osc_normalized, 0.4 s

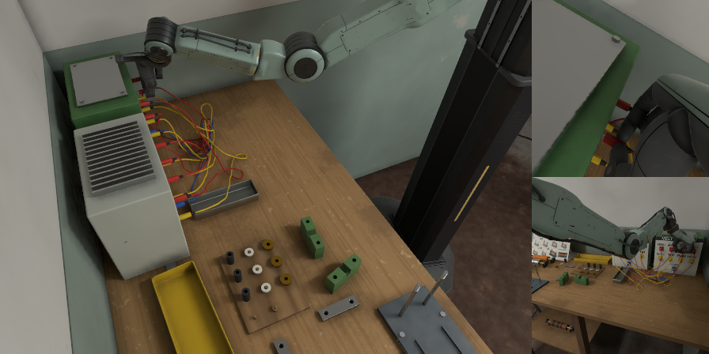R 848 -168 161, 16 2 -99, 25 -97 2, 0, tips 24 43 128, 24 67 131, 8 54 75, -14 52 67. Base. Camera 647 813 827, -10 -66 -74, -99 15 -1

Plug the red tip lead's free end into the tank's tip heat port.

[0.039, 0.008, -0.003, 0.000, 0.000, 0.000, 1.00, -0.001, 0.009, -0.004, 0.007, -0.012, -0.009, 0.000, 0.000, 0.000, 0.000, 0.000, 0.000, 0.000, 0.000, 0.000]
